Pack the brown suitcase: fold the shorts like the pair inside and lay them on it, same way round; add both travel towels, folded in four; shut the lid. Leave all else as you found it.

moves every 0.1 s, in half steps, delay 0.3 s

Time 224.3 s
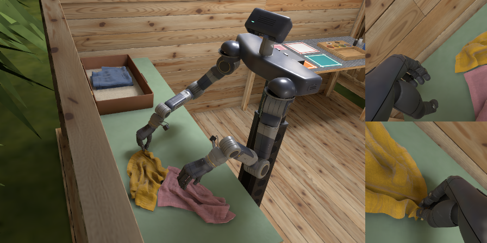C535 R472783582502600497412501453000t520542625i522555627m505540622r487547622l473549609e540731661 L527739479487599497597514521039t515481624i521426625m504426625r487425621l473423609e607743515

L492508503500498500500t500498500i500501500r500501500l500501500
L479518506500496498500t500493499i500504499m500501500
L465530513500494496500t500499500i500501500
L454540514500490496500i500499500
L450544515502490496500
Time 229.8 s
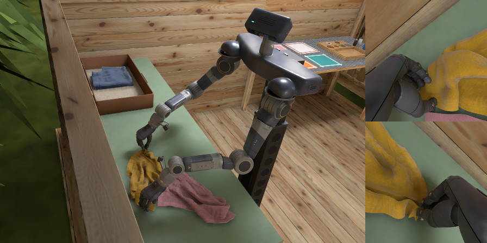C535 R472783582502600497412501453000t520542625i522555627m505540622r487547622l473549609e540731660 L486788491499600500588500547027t515476624i521434626m504433625r487432621l473430609e587737515

Lt500495500i500506500m500505500r500504500l500505500
Lt500495500i500506500m500505500r500505500l500505500
Lt500495500i500506500m500505500r500505500l500505500
Lt500495500i500507500m500505500r500505500l500505500
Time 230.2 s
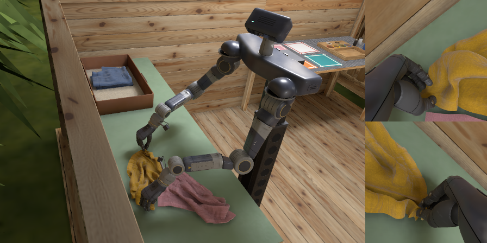C535 R472783582502600497412501453000t520542625i522555627m505540622r487547622l473549609e540731660 L486788491500600500588500547018t515472624i521440626m504439625r487437621l473436609e587737515

L504504500t500495500i500507499m500505500r500505500l500505500
Lt500494500i500508498m500505500r500505500l500505500
Lt500494500m500506500r500505500l500505500
Lt500497499m500506499r500505500l500506500
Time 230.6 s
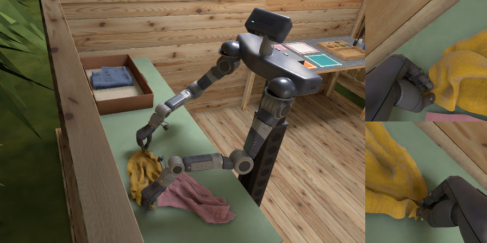C535 R472783582502600497412501453000t520542625i522555627m505540622r487547622l473549609e540731660 L486788490499600500588500547005t515467625i521448626m504445626r487444621l472443609e587737515

L504504500t500494499i500504499m500502499r500506500l500505500
L504504500t502476492i498513495m501506496
Lt505460481i497521490m501511494
Lt507451470i497528485m501514492
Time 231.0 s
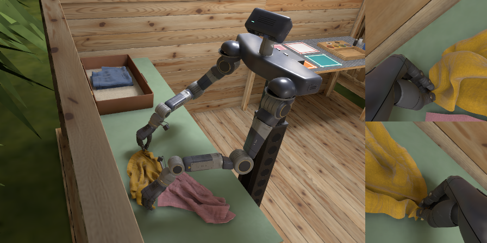C535 R472783582502600497412501453000t520542625i522555627m505540622r487547622l473549609e540731660 L486788490500600500588500547003t515467625i521449626m503448626r487450622l472450610e587737515

hold
Lm501514492
hold
hold
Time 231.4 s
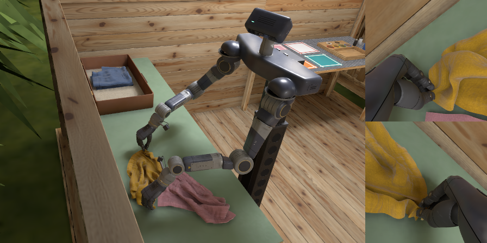C535 R472783582502600497412501453000t520542625i522555627m505540622r487547622l473549609e540731660 L486788491500600500588500547001t515464625i521449626m506448626r487452622l472451609e587737515

L504504500t507451471i496529484m499515492
hold
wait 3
Lt507451470
hold
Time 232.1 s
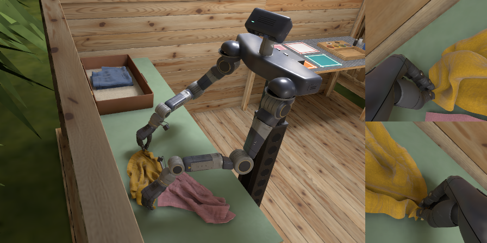C535 R472783582502600497412501453000t520542625i522555627m505540622r487547622l473549609e540731660 L486788491500600500588500547000t515464625i522449626m506449626r487452622l472451609e587737515

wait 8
R497488506500500502500 L504494504
R491476511 L503480506500500502500
R484462519500502504500 L499460512498502504500
R479450526499502506500 L498444516498502504500
R477446528499502508500 L498438520497502506500
R477446528499502506500 L498438520497502506500
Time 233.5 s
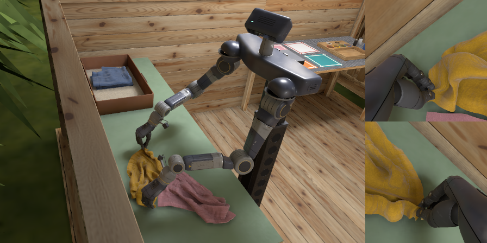C535 R469779584500600497411499454000t520542625i522555627m505540622r487547622l473549609e539730662 L486784492499600500588501547000t515464625i522449626m506449626r487452622l472451609e588737515

R477446528499502506500e484478521 L498440520498502504500
R477446526499502506500 L498442520498502504500
R477448528499502506500 L498442522497502506500
R477446528499502508500 L498442524497502506500
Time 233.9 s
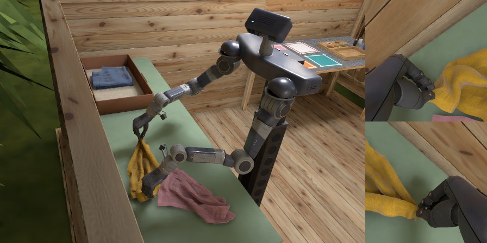C535 R464767591495600496411494455000t520542625i522555627m505540622r487547622l473549609e537726666 L485770496495600498589506545000t515464625i522449626m506449626r487452622l472451609e588737516

R477446528497502508500 L498442524497502506500m499516491
R477446528497502506500 L498444524497504506500
R477446528497502506500e486474517 L497444526497504506500
R477448528497504506500e488474517 L497444528497502506500
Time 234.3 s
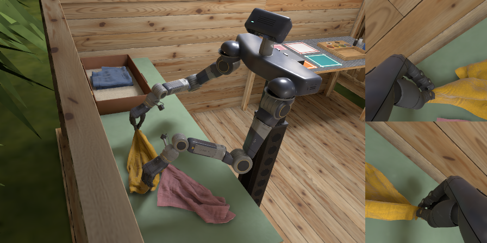C535 R459757596491599496411490456000t520542625i522555627m505540622r487547622l473549609e536723669 L484759500491600496589510544000t515464625i522449626m506449626r487452622l472451609e587737516

R477446528497504506500e488478515 L497444528497502506500
R477446528497502506500e488478515 L499444528497502506500
R477446528497502508500e490478515 L499444530497502506500
R477448528497502508500 L497444532497502506500
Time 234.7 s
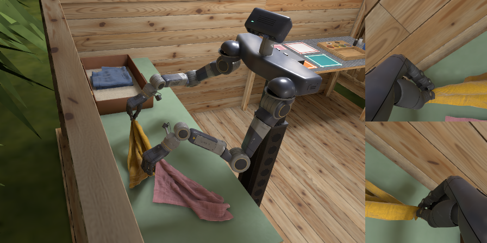C535 R452744603486599494410485459000t520542625i522555627m505540622r487547622l473549609e534717674 L483746507486599494590515542000t515464625i522449626m506449626r487452622l472451609e583735516

R477448528497502506500 L497446534497504506500
R477446528497504506500 L497444532497504506500
R477446528497504506500 L497444534497502506500
R479448528497502506500 L497448534497502506500
